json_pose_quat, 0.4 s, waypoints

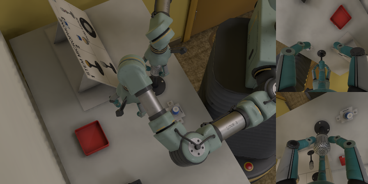R 429 84 161, 0 0 -100, 29 96 0, 41, tips 0 -28 147, 25 14 146, -25 15 146. L 492 288 276, 0 0 -100, 97 24 0, 72, tips 0 44 147, 38 -22 147, -38 -22 147. Base. Camera 403 880 1687, 5 -41 -91, -99 -14 1
{"right": {"position": [0.429, 0.084, 0.161], "rotation": [0.001, 0.147, 0.989, 0.000], "gripper": 0.041, "thumb": [0.000, -0.028, 0.147], "index": [0.025, 0.014, 0.146], "middle": [-0.025, 0.015, 0.146]}, "left": {"position": [0.492, 0.288, 0.276], "rotation": [0.001, 0.616, 0.788, -0.001], "gripper": 0.072, "thumb": [0.000, 0.044, 0.147], "index": [0.038, -0.022, 0.147], "middle": [-0.038, -0.022, 0.147]}, "base": [0.000, 0.000, 0.000]}

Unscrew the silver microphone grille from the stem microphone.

{"right": {"rotation": [0.001, 0.148, 0.989, 0.000], "gripper": 0.022, "thumb": [0.000, -0.009, 0.138], "index": [-0.001, 0.000, 0.133], "middle": [-0.002, 0.001, 0.134]}, "left": {"position": [0.492, 0.289, 0.276]}}
